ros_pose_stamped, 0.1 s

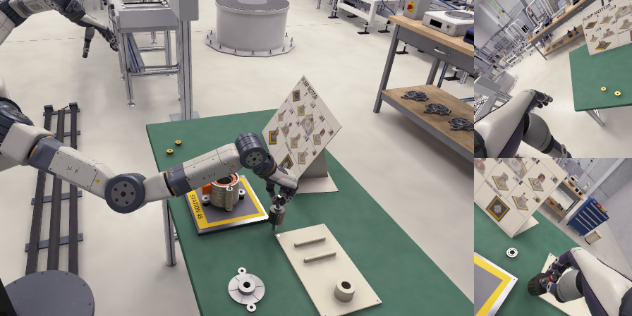R 583 -709 991, 0 -1 -100, 90 -43 0, 4, tips 15 37 124, 24 57 126, 5 53 125, -10 42 56, -22 41 51. L 496 85 1226, 0 0 -100, -100 0 0, 96, tips 15 12 123, 21 -106 124, 4 -106 125, -13 -107 122, -28 -104 102. Camera -127 -1220 1714, 60 58 -56, 71 -70 4
right_pose: {position: {x: 0.5835, y: -0.7085, z: 0.9905}, orientation: {x: 0.847, y: 0.532, z: -0.002, w: 0.003}}
right_gripper: {position: 0.0036}
right_thumb: {thumb_x: 0.0146, thumb_y: 0.0365, thumb_z: 0.1239}
right_index: {index_x: 0.0241, index_y: 0.0574, index_z: 0.1261}
right_middle: {middle_x: 0.0053, middle_y: 0.0529, middle_z: 0.1246}
right_ring: {ring_x: -0.0102, ring_y: 0.0417, ring_z: 0.0563}
right_little: {little_x: -0.0218, little_y: 0.0415, little_z: 0.0511}
left_pose: {position: {x: 0.4962, y: 0.0848, z: 1.2256}, orientation: {x: 0.708, y: -0.707, z: 0.000, w: 0.000}}
left_gripper: {position: 0.0960}
left_thumb: {thumb_x: 0.0151, thumb_y: 0.0120, thumb_z: 0.1231}
left_index: {index_x: 0.0211, index_y: -0.1057, index_z: 0.1242}
left_middle: {middle_x: 0.0040, middle_y: -0.1062, middle_z: 0.1253}
left_ring: {ring_x: -0.0125, ring_y: -0.1069, ring_z: 0.1215}
left_little: {little_x: -0.0281, little_y: -0.1044, little_z: 0.1022}

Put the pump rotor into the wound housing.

right_pose: {position: {x: 0.5834, y: -0.7076, z: 0.9975}, orientation: {x: 0.847, y: 0.532, z: -0.001, w: 0.004}}
right_gripper: {position: 0.0000}
right_thumb: {thumb_x: 0.0168, thumb_y: 0.0562, thumb_z: 0.1161}
right_index: {index_x: 0.0208, index_y: 0.0435, index_z: 0.1203}
right_middle: {middle_x: 0.0053, middle_y: 0.0469, middle_z: 0.1216}
right_ring: {ring_x: -0.0102, ring_y: 0.0437, ring_z: 0.0553}
right_little: {little_x: -0.0213, little_y: 0.0411, little_z: 0.0514}
left_pose: {position: {x: 0.4956, y: 0.0857, z: 1.2256}, orientation: {x: 0.708, y: -0.706, z: 0.000, w: 0.001}}
